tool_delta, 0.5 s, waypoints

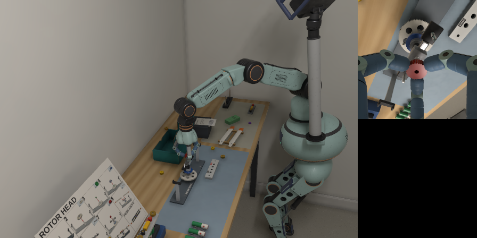R -11 907 1280, 0 100 -1, 93 -1 -36, 21, tips 0 -19 132, 16 8 132, -16 9 132. Base. Camera 1040, -3 48 88, 100 6 0

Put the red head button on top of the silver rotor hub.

R500500509500500500485t500503498i495496497m506497496
